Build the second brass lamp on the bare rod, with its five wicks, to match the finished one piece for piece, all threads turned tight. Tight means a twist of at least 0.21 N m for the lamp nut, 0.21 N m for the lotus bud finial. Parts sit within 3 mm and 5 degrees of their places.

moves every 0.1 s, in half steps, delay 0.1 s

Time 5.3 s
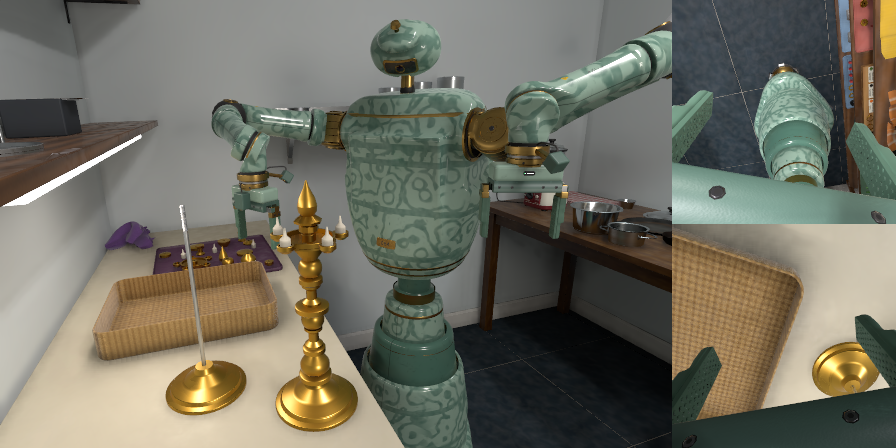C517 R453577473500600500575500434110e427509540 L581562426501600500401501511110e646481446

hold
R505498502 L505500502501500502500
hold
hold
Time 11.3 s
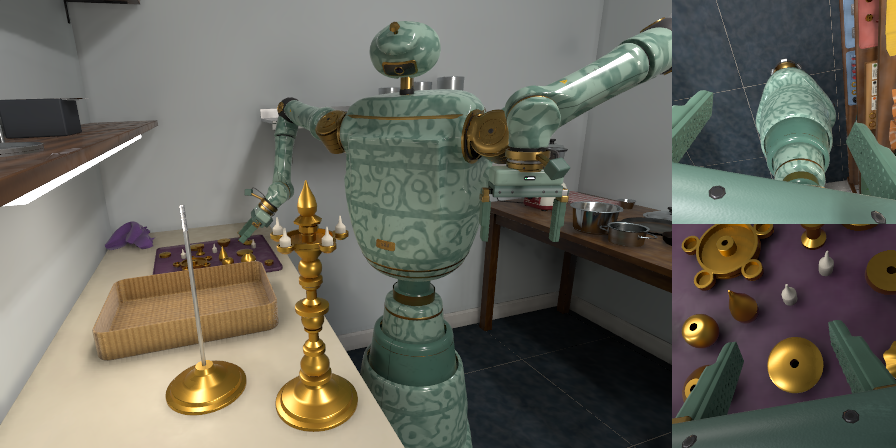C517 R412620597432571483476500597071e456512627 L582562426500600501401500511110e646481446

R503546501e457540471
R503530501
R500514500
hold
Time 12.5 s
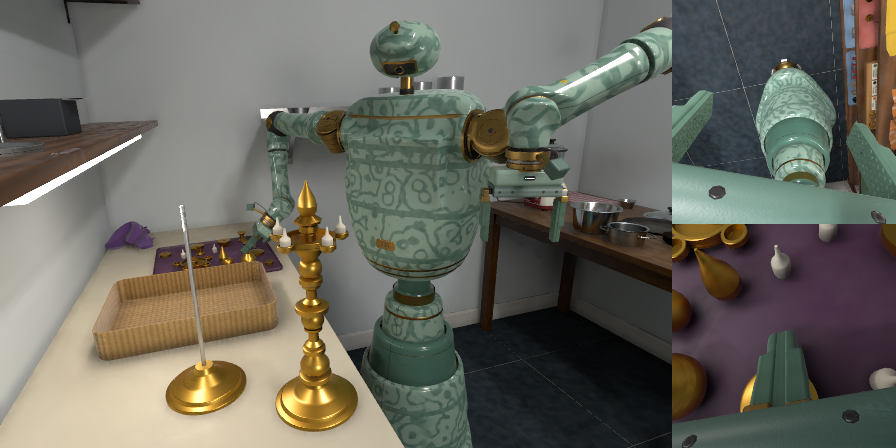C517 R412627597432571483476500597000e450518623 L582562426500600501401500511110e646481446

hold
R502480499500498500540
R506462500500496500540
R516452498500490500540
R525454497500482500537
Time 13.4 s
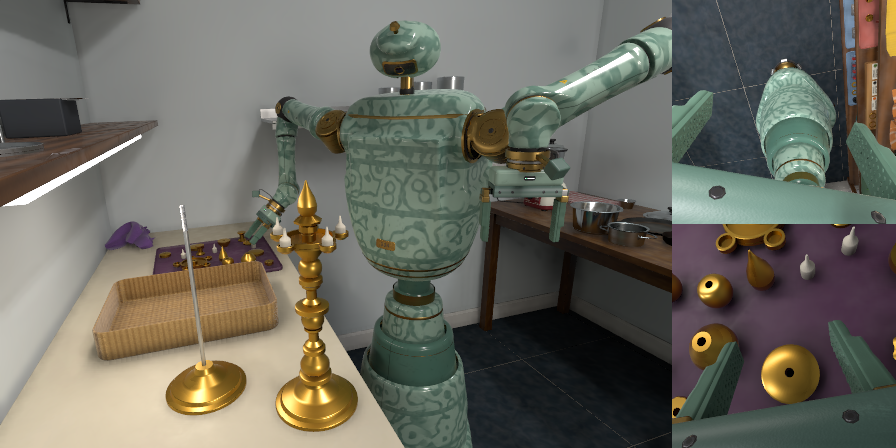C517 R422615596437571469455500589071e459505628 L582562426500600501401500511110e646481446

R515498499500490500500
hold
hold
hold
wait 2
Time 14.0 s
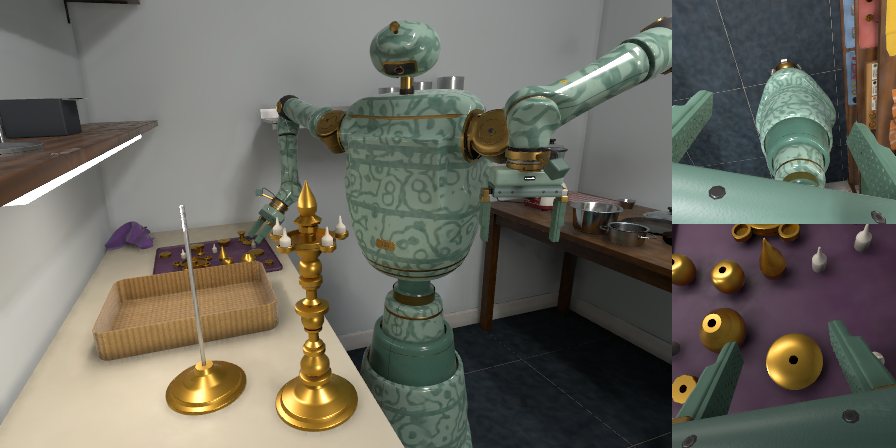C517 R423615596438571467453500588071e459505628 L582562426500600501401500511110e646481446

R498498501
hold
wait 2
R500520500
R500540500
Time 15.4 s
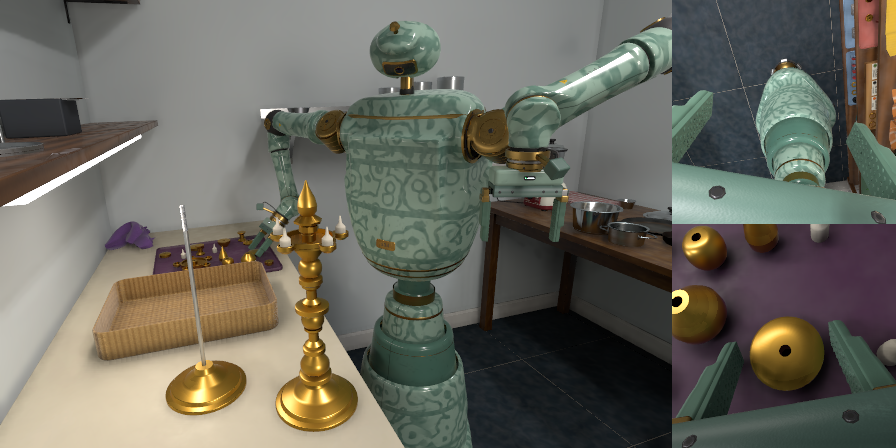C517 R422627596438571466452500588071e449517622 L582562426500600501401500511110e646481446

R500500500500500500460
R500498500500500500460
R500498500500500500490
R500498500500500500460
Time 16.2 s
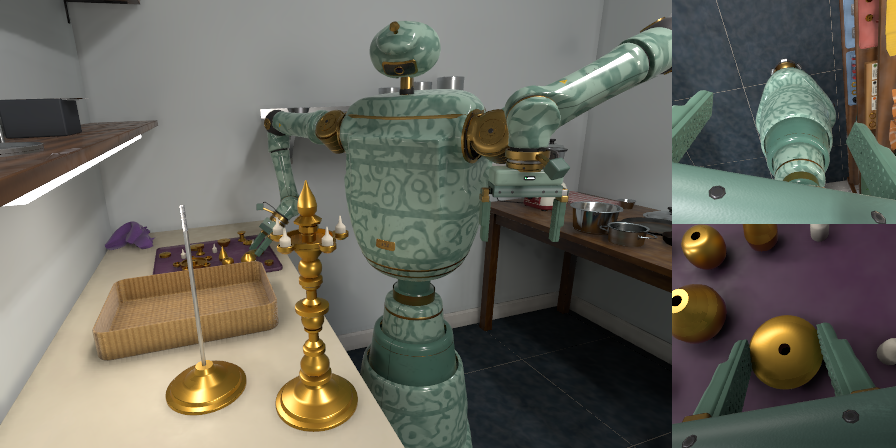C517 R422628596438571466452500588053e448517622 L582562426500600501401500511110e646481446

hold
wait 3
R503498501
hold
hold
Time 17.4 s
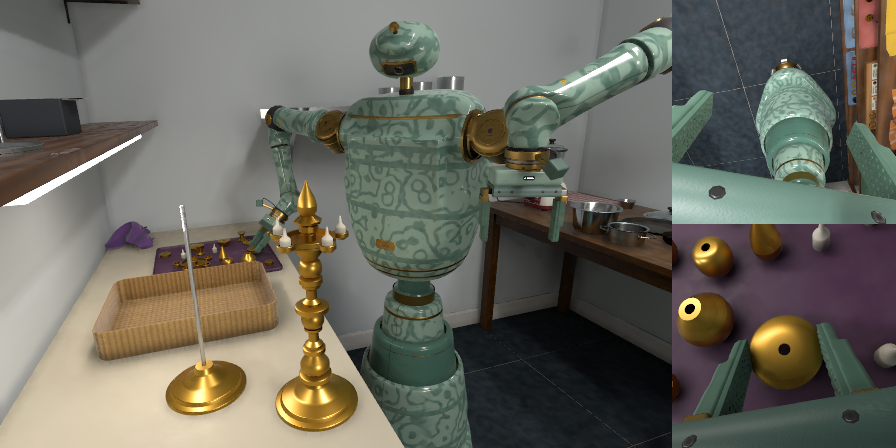C517 R422620594438571467453500588053e452508624 L582562426500600500401500511110e646481446

R482448408499508503500 L500500500
R479466399498508501500
R479478393500508500500
R480484392500508500500
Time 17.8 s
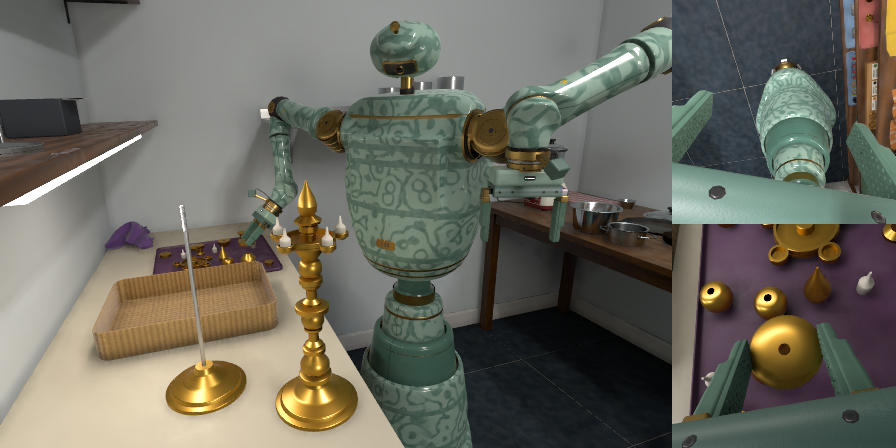C517 R418611575436571471458500591053e450508622 L582562426500600501401500511110e646481446

R480488392498508501500
R482488391
R484482391
R487476392500498500500
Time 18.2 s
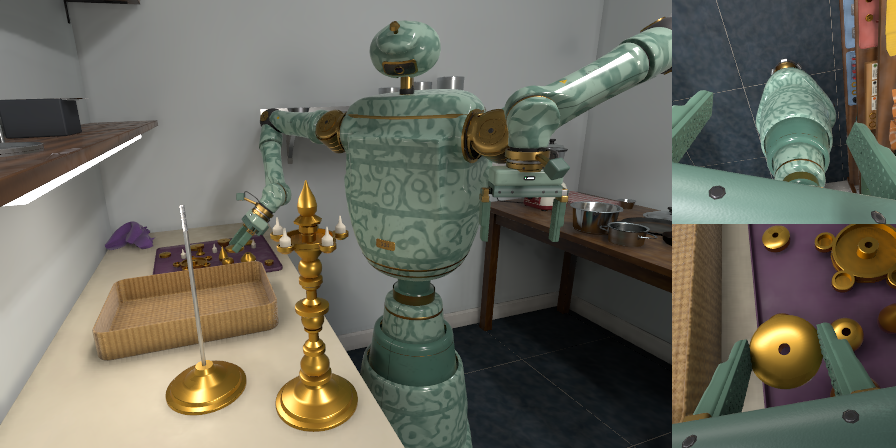C517 R414609551435571474463500593053e442520616 L582562426500600501401500511110e646481446

R489470393500492500500
R492464394500488500500
R494458395498482501500
R499450396498476501500
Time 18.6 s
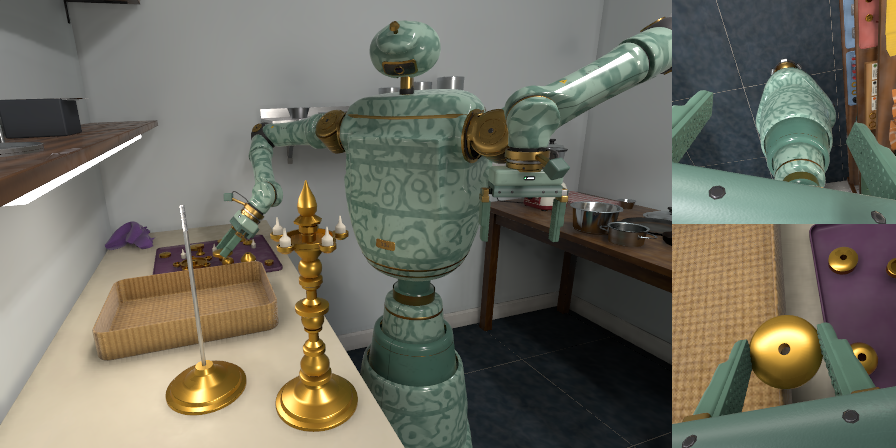C517 R412602528437571470457500590053e436530607 L582562426500600501401500511110e646481446

R502442399498472501500
R507438401498468501500
R511434404498466501500
R514432407499466503500
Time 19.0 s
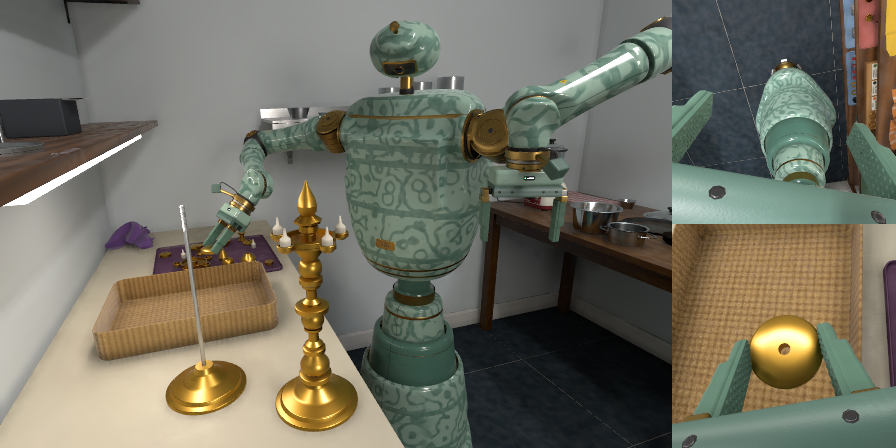C517 R412589504446571455436500577053e431534599 L582562426500600501401500511110e646481446

R517430410498468501500e478498446
R522430410498472501500
R524430410498476501500
R527432413498480501500
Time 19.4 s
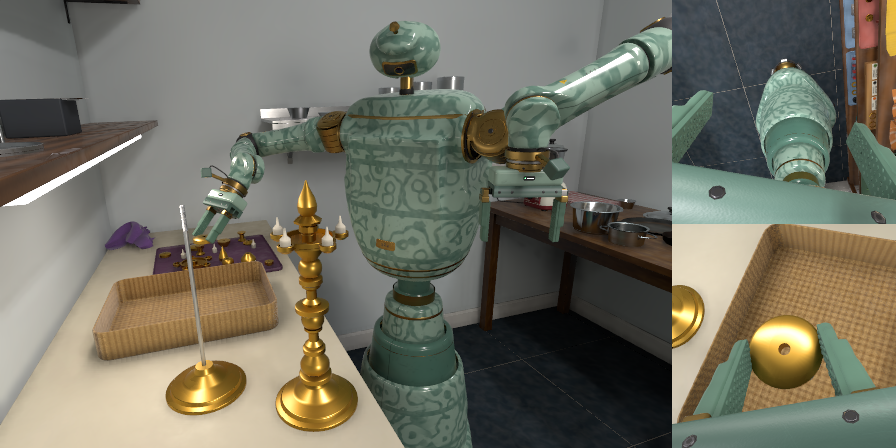C517 R416576487455571445423500563053e426534586 L582562426500600501401500511110e646481446

R531432413500484500500
R534432414500488500500
R536432414498490501500
R536432416498494501500
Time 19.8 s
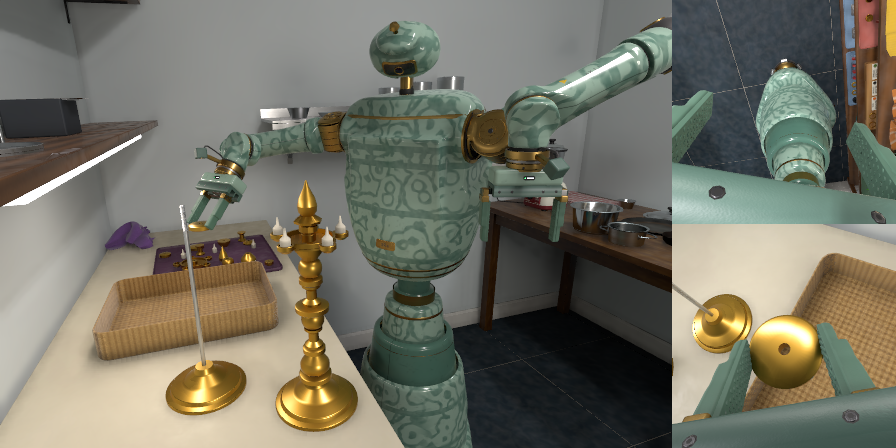C517 R423561466462571441416500554053e423533567 L582562426500600501401500511110e646481446

R539434417498496501500
R542436418
R542436420
R542434420
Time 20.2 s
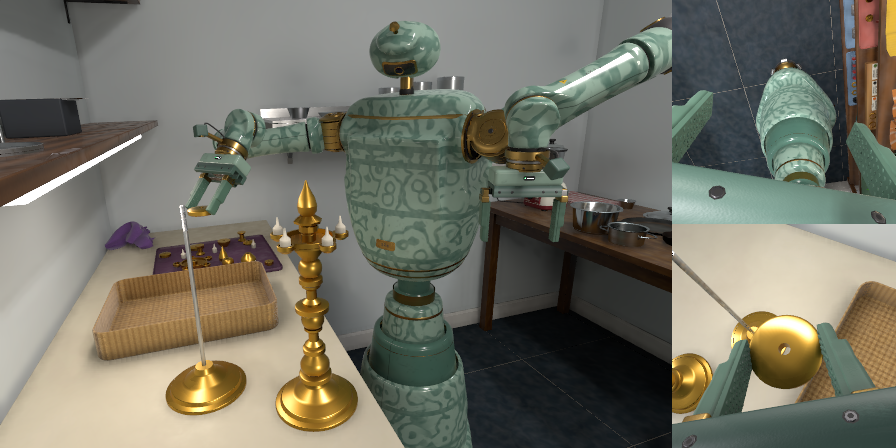C517 R430549451463571440415500552053e424527546 L582562426500600501401500511110e646481446

R543436417
R542440420
R536452433
R528466449
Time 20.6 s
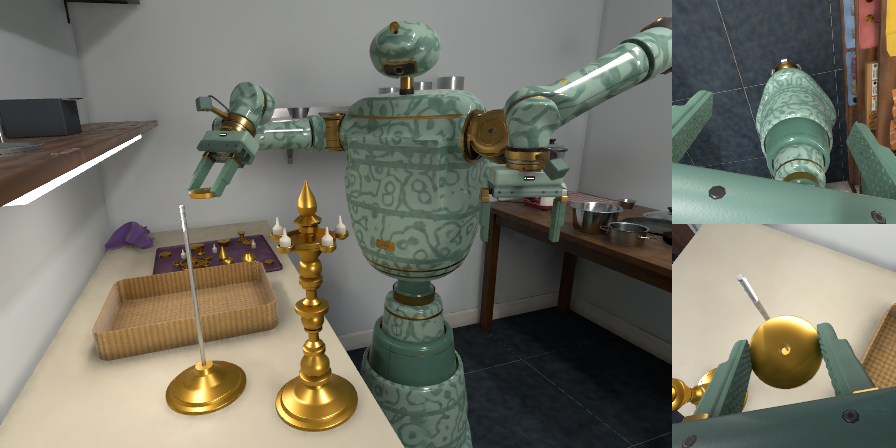C517 R439536433463571440415500552053e431519527 L582562426500600501401500511110e646481446

R513482473
hold
R499500503
R499500503500500500500
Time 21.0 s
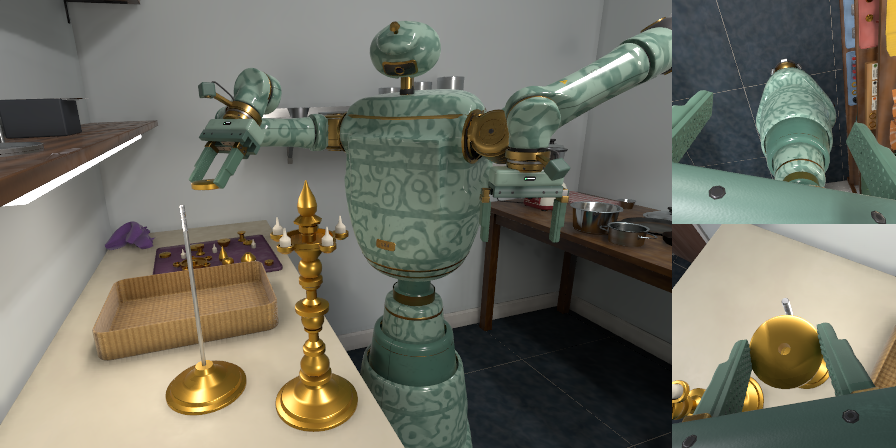C517 R442533428463571439415500552053e433517524 L582562426500600501401500511110e646481446

R499498498
R491498486
R479500474
R473502463
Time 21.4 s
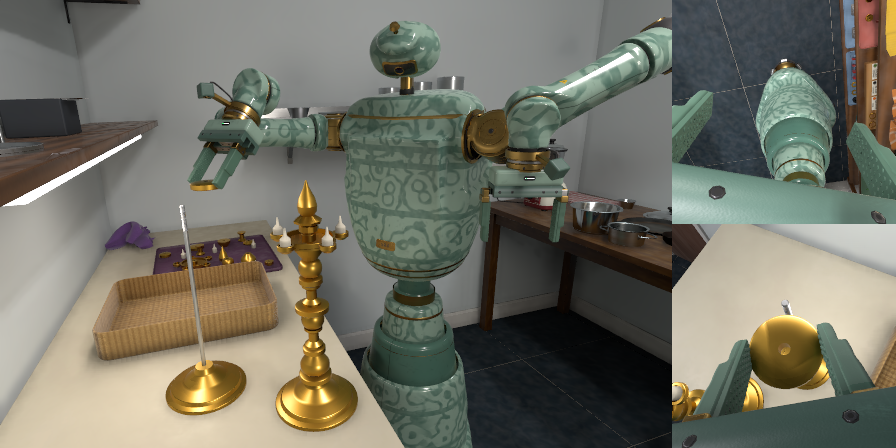C517 R440533426463571440415500552053e434518522 L582562426500600501401500511110e646481446

R472502459
R473500463
R479498472
R488496485
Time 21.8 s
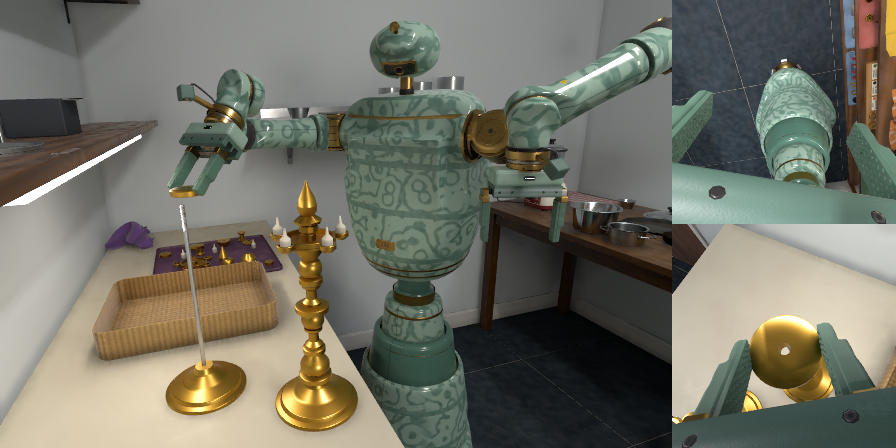C517 R434534418463571440415500552053e438518517 L582562426500600501401500511110e646481446

hold
hold
hold
R500506500
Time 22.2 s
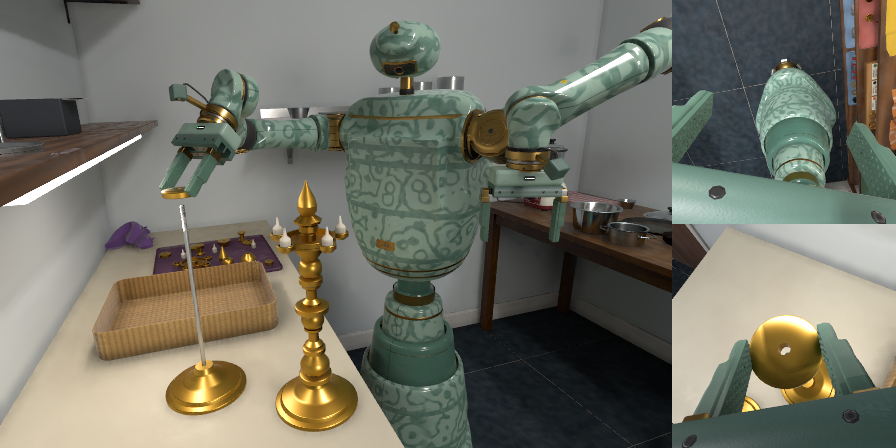C517 R433534416463571440415500552053e438518516 L582562426500600501401500511110e646481446

R500514500
R501516502
R501512502
R501512502
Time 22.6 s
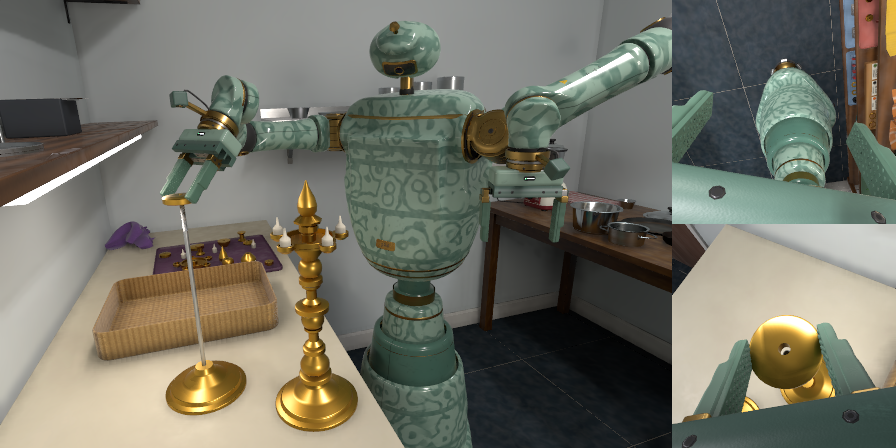C517 R433538416463571440415500552053e438520517 L582562426500600501401500511110e646481446

R503510501
R501506502
R501500502
hold
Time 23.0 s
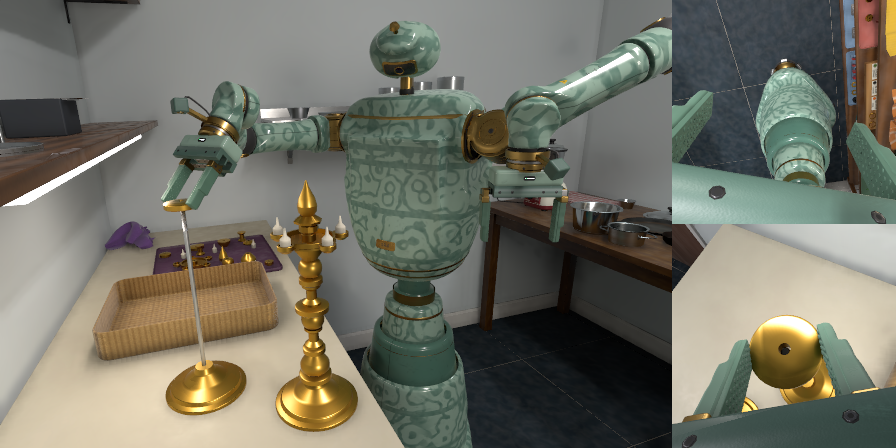C517 R433539416463571440415500552053e437521517 L582562426500600501401500511110e646481446

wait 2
R501524502
R501554502
R501580502
R500590500
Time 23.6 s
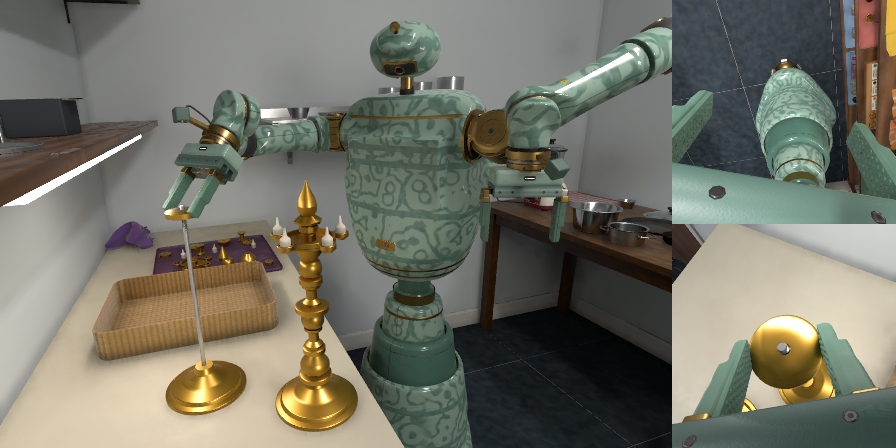C517 R433547416463571440415500552053e437527518 L582562426500600501401500511110e646481446

R503598501
R501598502
R501596502
R501596502
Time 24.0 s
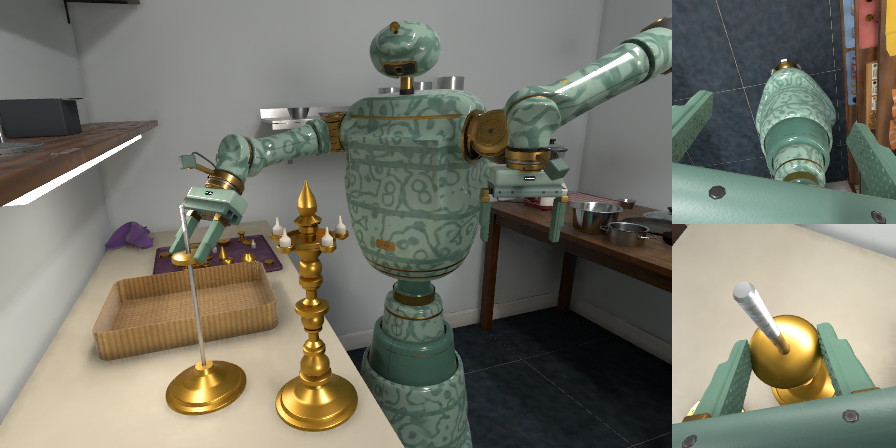C517 R433571416463571440415500552053e438538520 L582562426500600501401500511110e646481446

R501596502
R501596502
R503596501
R503598501
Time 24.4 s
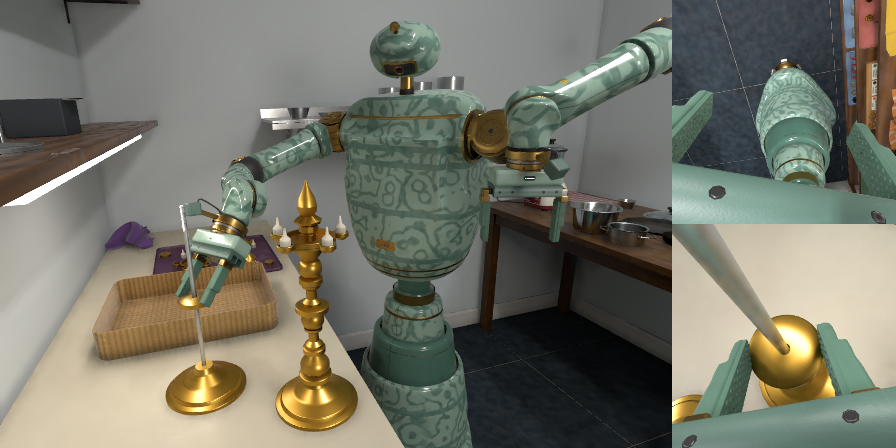C517 R433589416463571440415500552053e441548520 L582562426500600501401500511110e646481446

R501596502
R501590502
R503570501
R501548504
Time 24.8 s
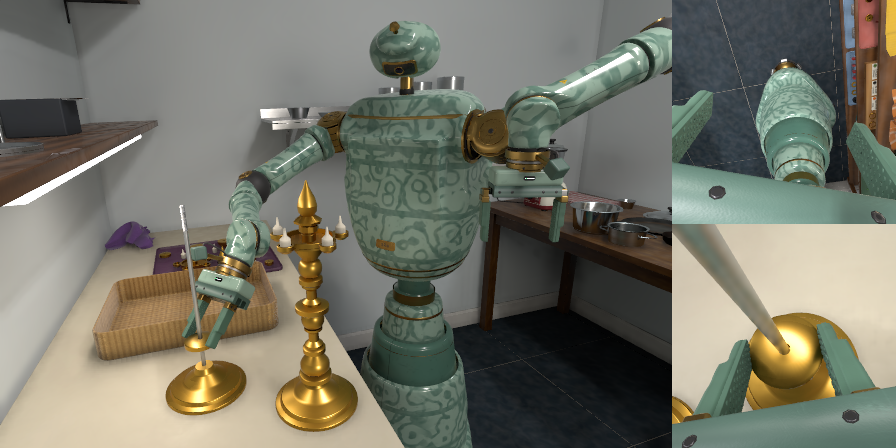C517 R433611416463571440415500552053e445557520 L582562426500600501401500511110e646481446

R501530502
R501522502
hold
R501500502
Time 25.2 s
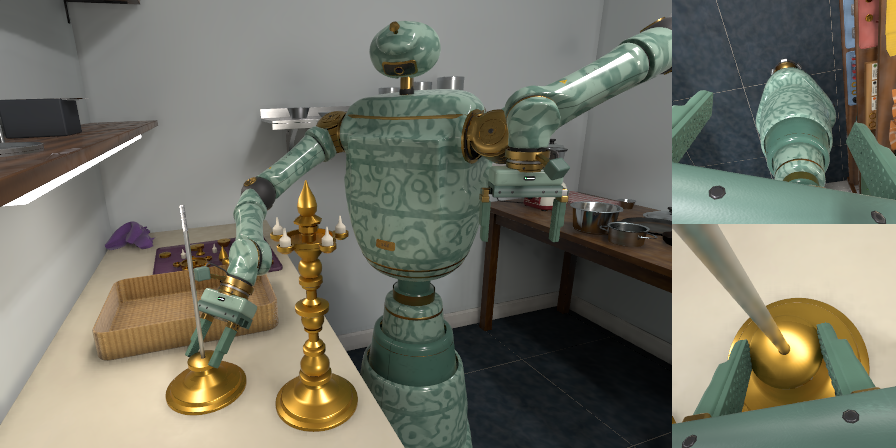C517 R433616416463571440415500552053e447559519 L582562426500600501401500511110e646481446

hold
hold
R500500500502500499517
hold
R500500500500500500500
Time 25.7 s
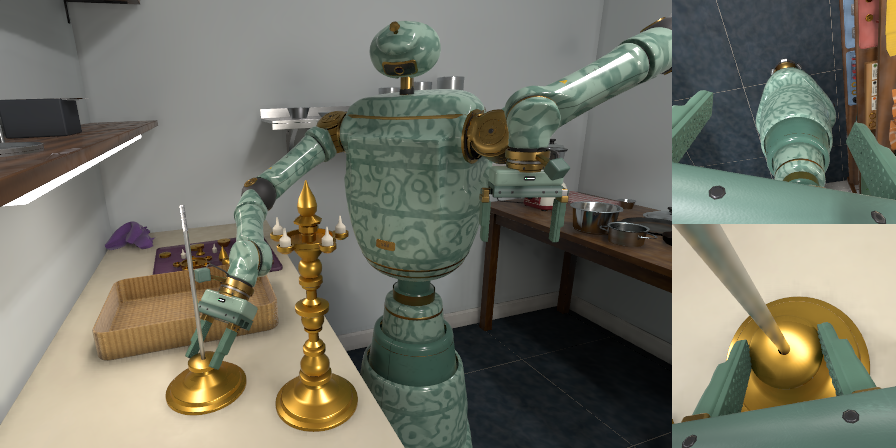C517 R433616416463571440415500552070e447558519 L582562426500600501401500511110e646481446

hold
R507492512
R519480533
R526470557
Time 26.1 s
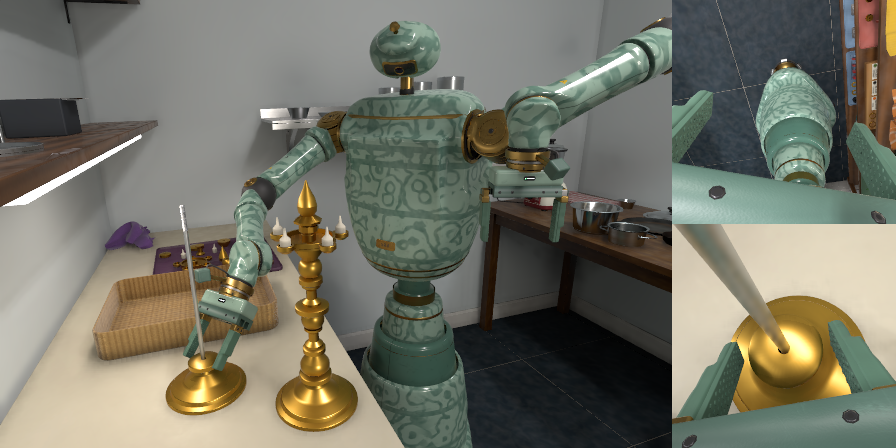C517 R435614419463571440415500552070e445559522 L582563426500600501401500511110e646481446

R523464577500502500500e456494564
R507464591500506500495
R483470601500510500500
R462480604500512500500
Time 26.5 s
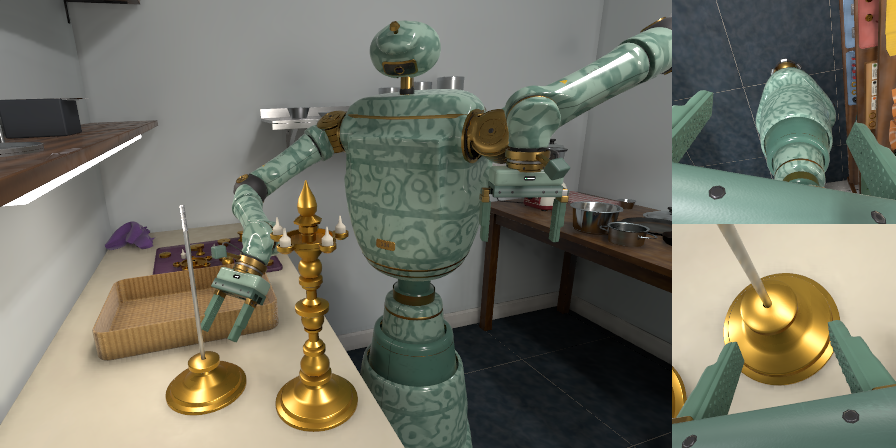C517 R438608435461570441416500554065e436558538 L582562426500600501401500511110e646481446

R450488605502512499500
R443494603502512499500
R442496601500512500500
R443498603500512500500
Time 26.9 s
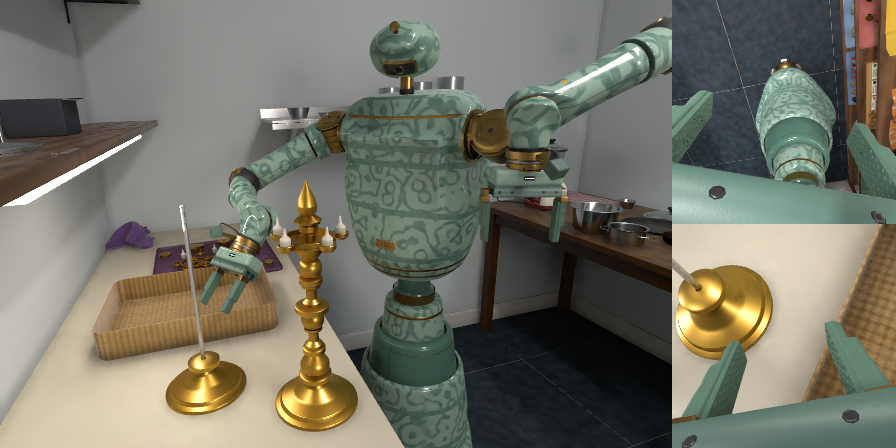C517 R426605459456570445422500562065e429554558 L582562426500600501401500511110e646481446

R445498604502512499500
R448498605502510499500
R452498606500508500500
R456498609500508500500
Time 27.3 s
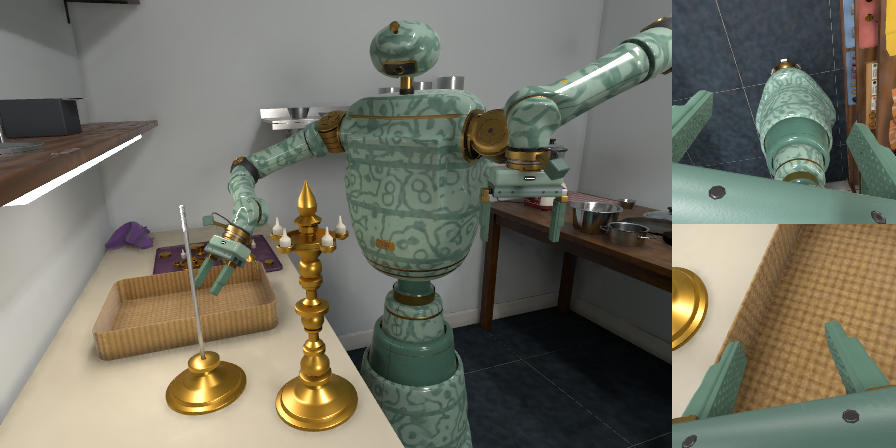C517 R416605479452571448426500567065e428548579 L582562426500600501401500511110e646481446

R458500610500508500500
R462500609500508500500
R466502609500510500500
R476502612502512499500
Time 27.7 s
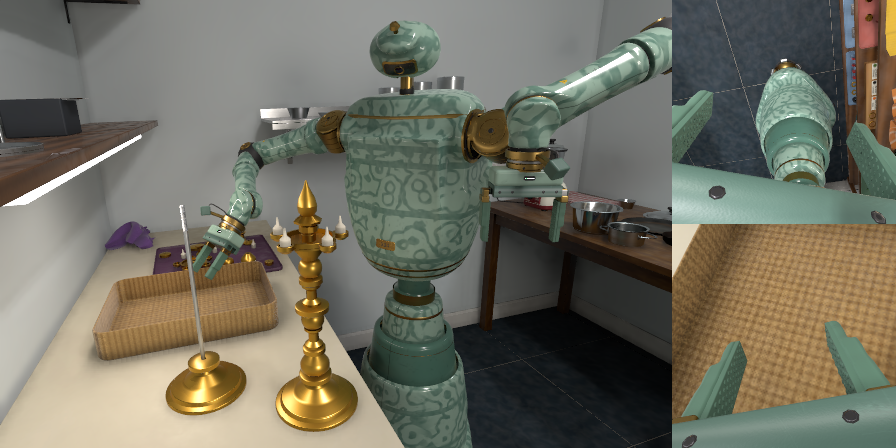C517 R407605502449571450430500572065e432538598 L582562426500600501401500511110e646481446

R486502615502514499500
R495502615500516500500
R505504616500520500500
R516506616500524500500
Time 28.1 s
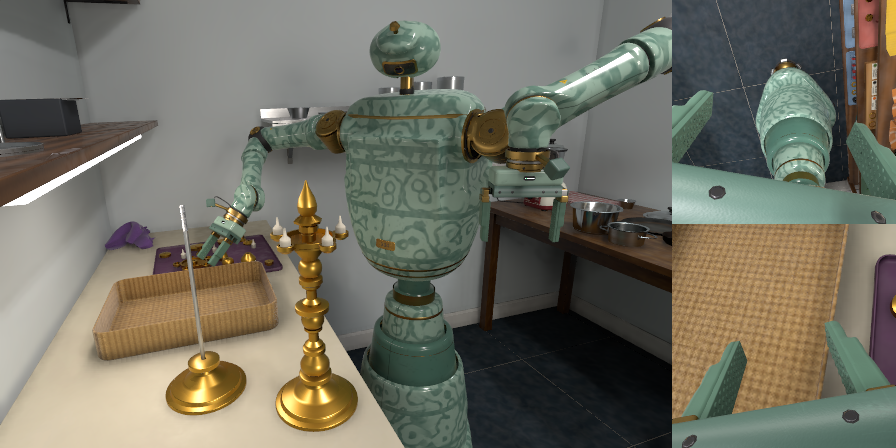C517 R405606529444571458440500580065e439525612 L582562426500600501401500511110e646481446

R526506614500526500500
R534508611502528499500
R539510609502530499500e531464531
R541514608500530500500
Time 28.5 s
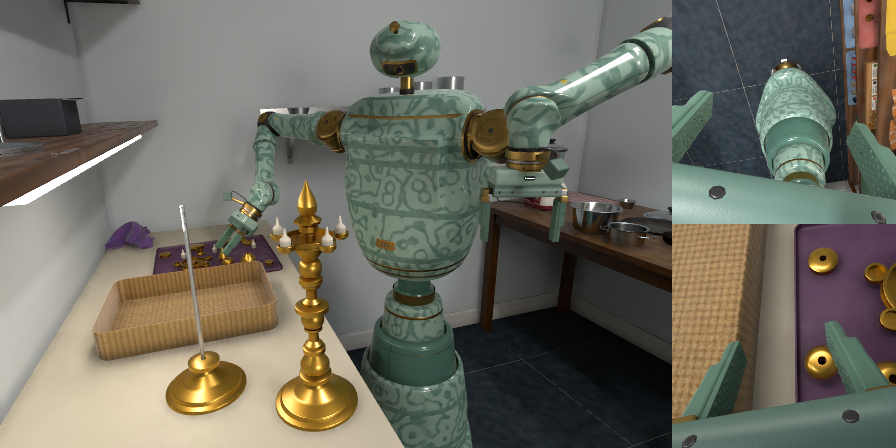C517 R412607553436571470457500590065e445515619 L582562426500600501401500511110e646481446

R543518608500530500500
R538526595502526499500
R527536567502520499500
R515532539500512500500
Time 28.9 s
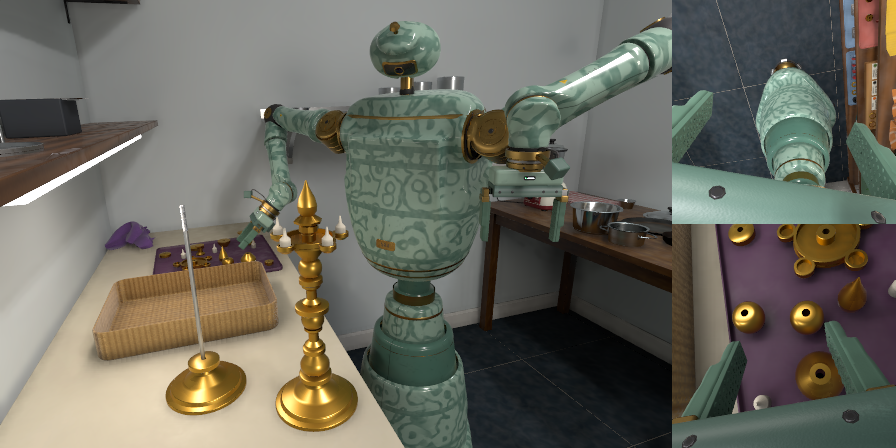C517 R419611571432571481473500596065e448513621 L582562426500600501401500511110e646481446

hold
R501504504
hold
hold
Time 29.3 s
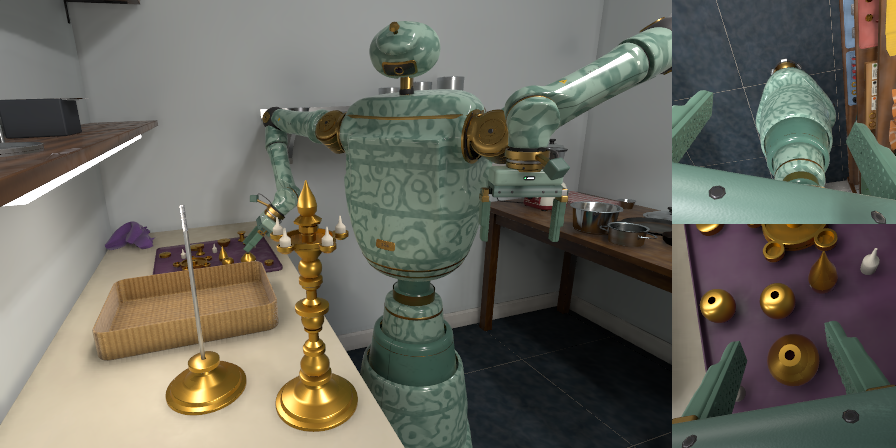C517 R421615575432571483477501597065e447514621 L582562426500600501401500511110e646481446

hold
hold
hold
R499500498
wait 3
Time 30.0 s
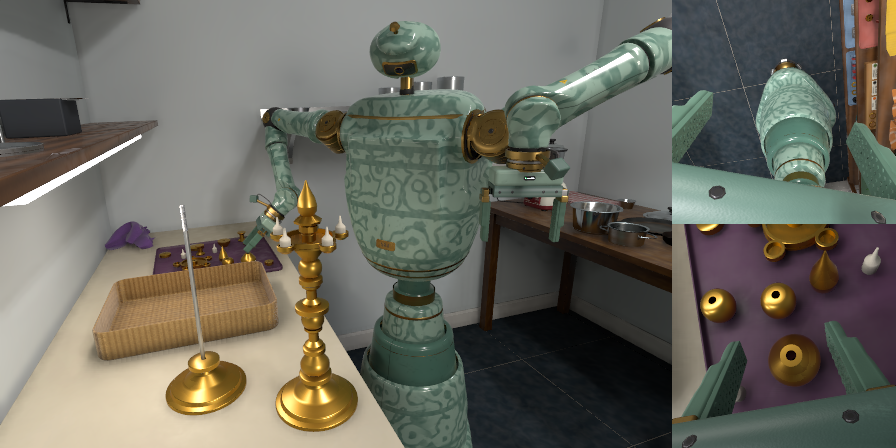C517 R421615574432571483477500597065e447515621 L582562426500600501401500511110e646481446

R501520502
R499538503
R499548503
R501546502
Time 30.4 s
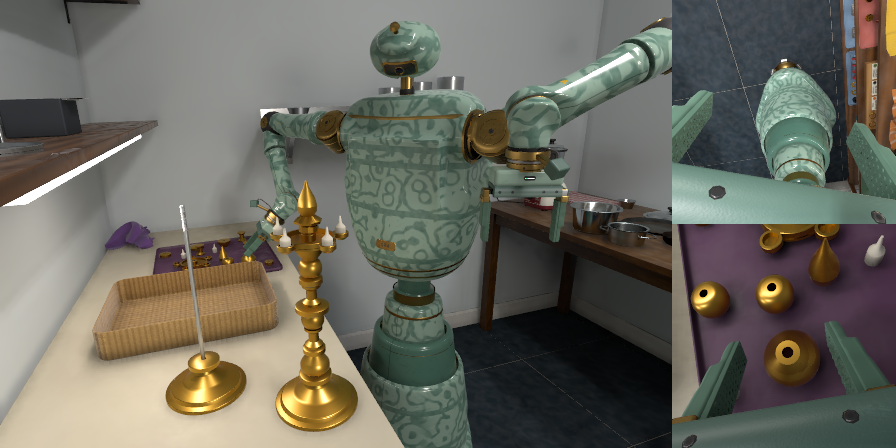C517 R420622575432571483477501597065e444520618 L582562426500600501401500511110e646481446

R502536499
R500524500
R501512502
hold
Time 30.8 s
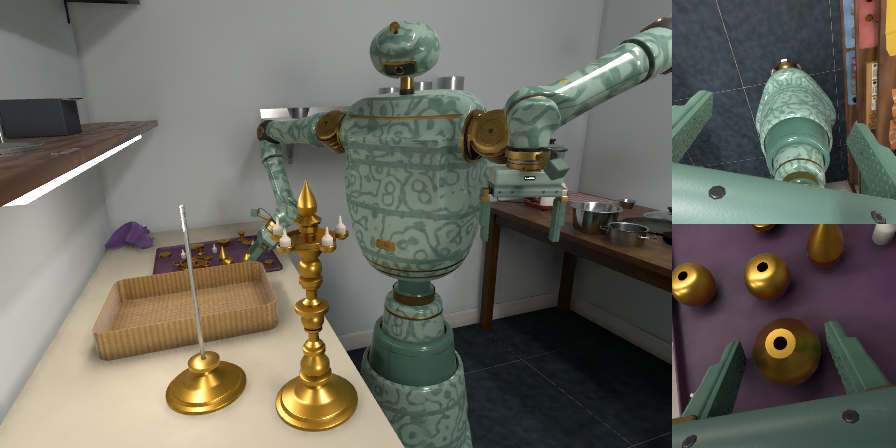C517 R420627575431571483477501597065e442525616 L582562426500600501401500511110e646481446

hold
R502500499502500499460
R500500500501500502460
R499500498500500500460
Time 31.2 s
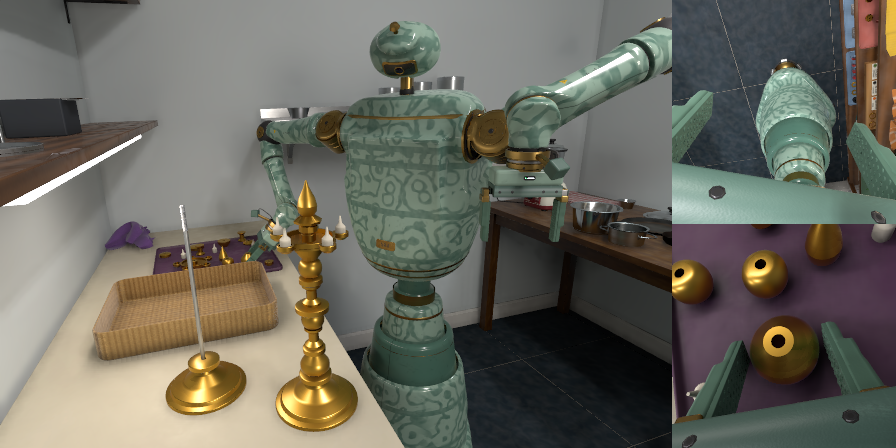C517 R421627575431571484477500597051e442526616 L582562426500600501401500511110e646481446

R500500500500500500490
R500500500500500500490
R500500500500500500490
hold
hold
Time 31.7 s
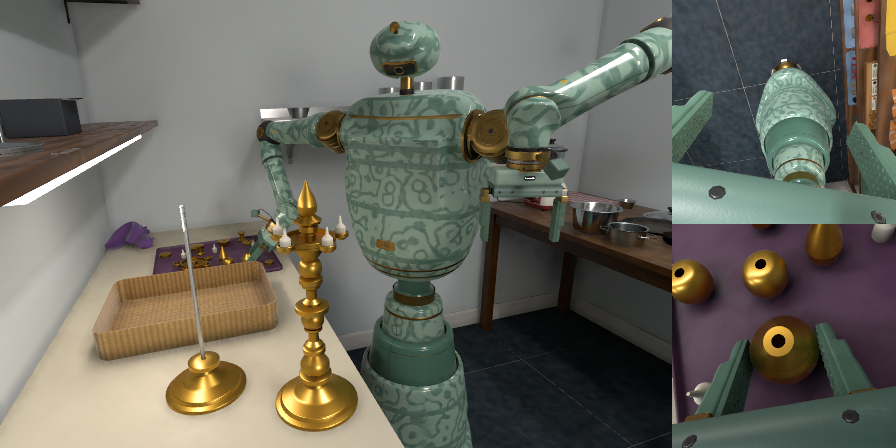C517 R421627575432571484477500597051e442526616 L582562426500600501401500511110e646481446

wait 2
R499474496
R496446489500498500500
R489426466499494503500
R483422438499490503500
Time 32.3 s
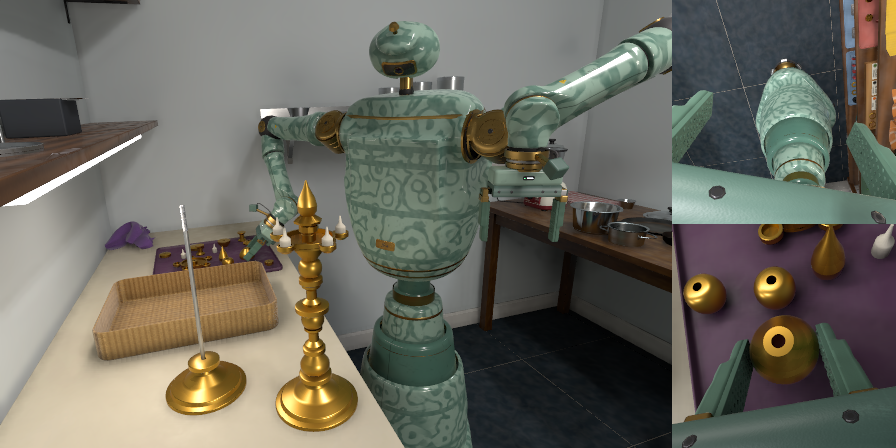C517 R420618571432571482475500597051e445519619 L582562426500600501401500511110e646481446

R474436414501486502500
R469456401500484500500
R468470392498482501500
R471474391498482501500
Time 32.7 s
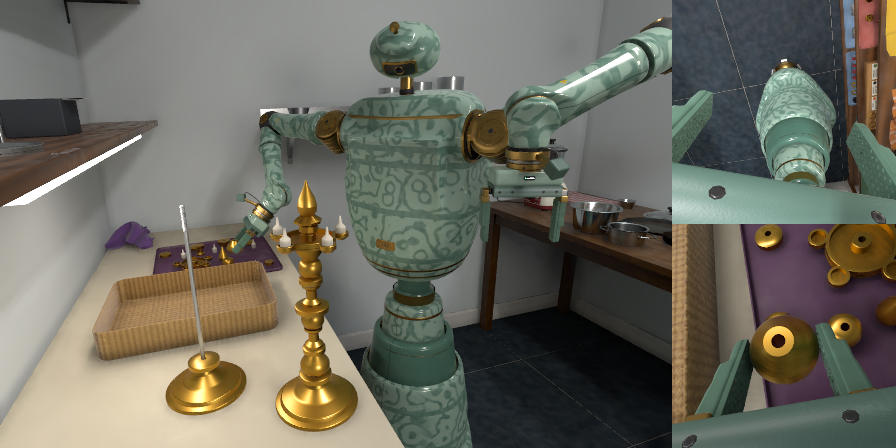C517 R413609551435571475464500593051e443520617 L582562426500600501401500511110e646481446

R478470391499480503500
R485462392499480503500
R492452394498480501500
R498446398498480501500
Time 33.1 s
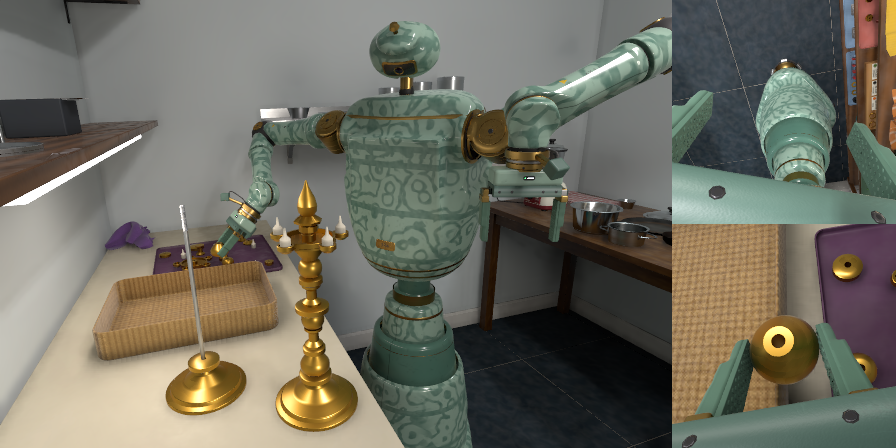C517 R409602528439571466452500587051e437527610 L582562426500600501401500511110e646481446

R503440401498480501500
R508434403498480501500e474516454
R512430408499480503500e473510450
R515428411499480503500
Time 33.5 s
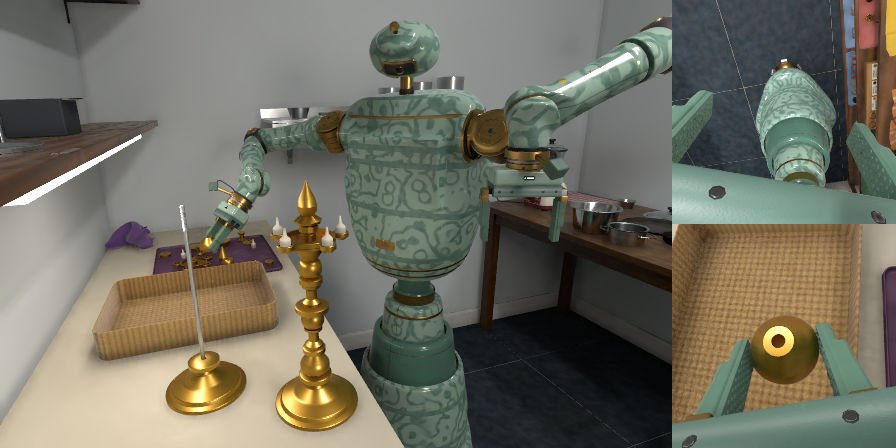C517 R411587505445571456438500578051e432531600 L582563426500600501401500511110e646481446

R520428411498480501500
R520424413498480501500
R521424415500480500500
R521424415500482500500
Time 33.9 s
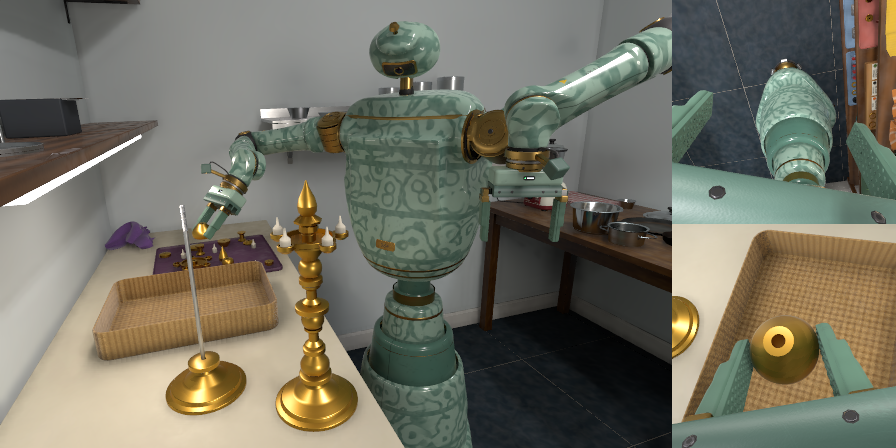C517 R415572487452571449427500568051e426532587 L582562426500600500401500511110e646481446

R523424414498482501500
R525426414498482501500
R525428414498484501500
R524428412498486501500
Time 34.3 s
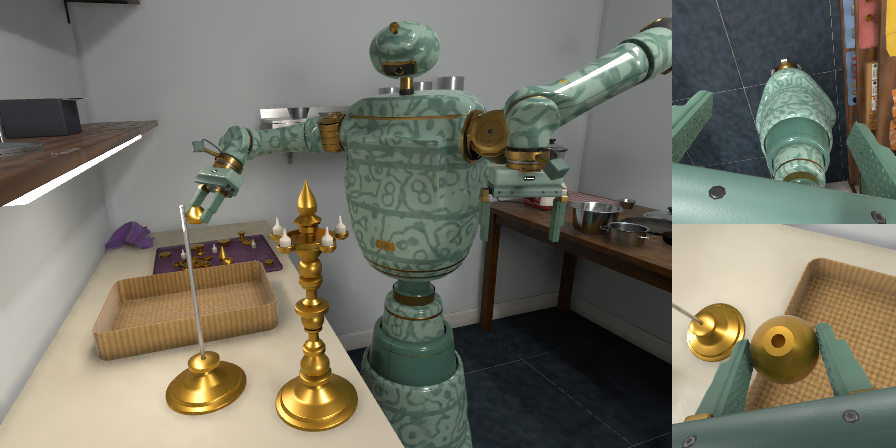C517 R419559470458571444420500560051e423530570 L582562426500600501401500511110e646481446

R524430412498488501500
R525434409498490501500
R527438406498492501500
R527442406498494501500
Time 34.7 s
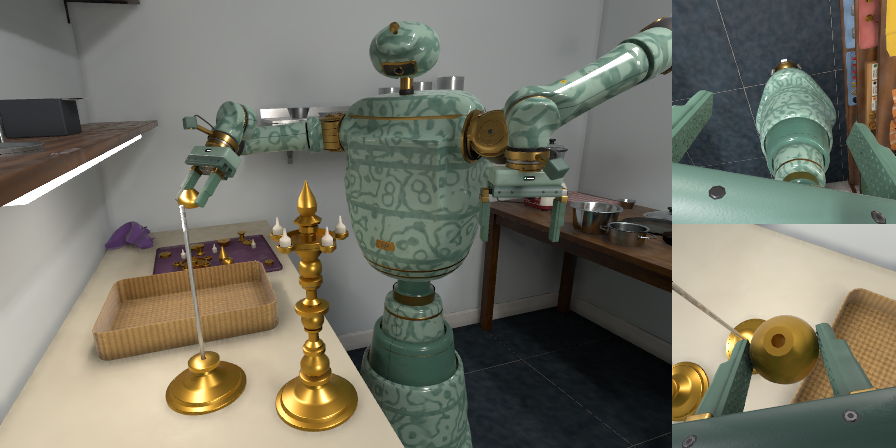C517 R424545450463571441415500553051e423525549 L582562426500600501401500511110e646481446

R526446405
R527450402
R528456399
R528464404
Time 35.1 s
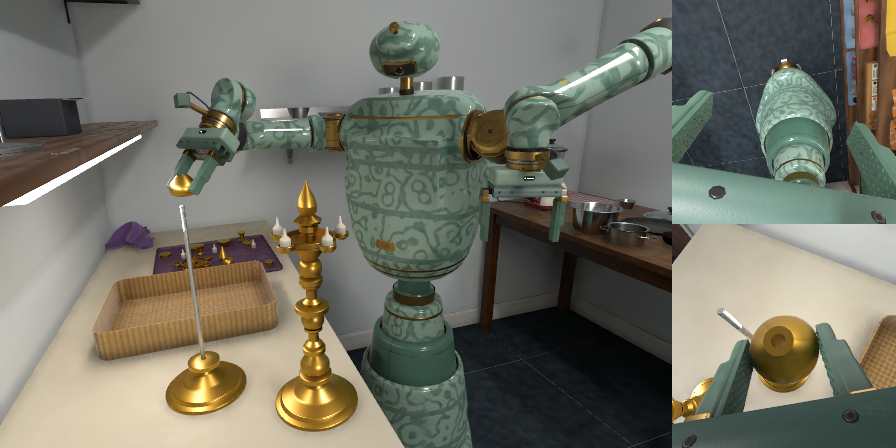C517 R430535429464572441415500552051e431519528 L582562426500600501401500511110e646481446

R521482421
R515500445
R506506472
hold
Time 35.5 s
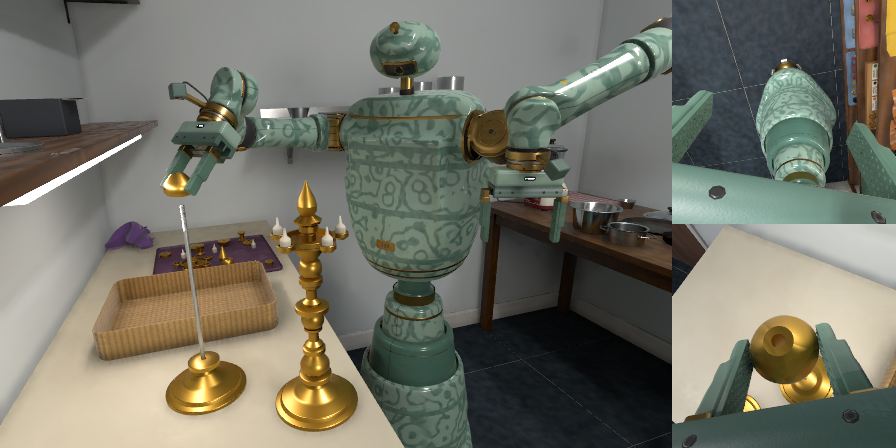C517 R434534416463571440415500552051e438517516 L582563426500600501401500511110e646481446

hold
hold
hold
hold
hold
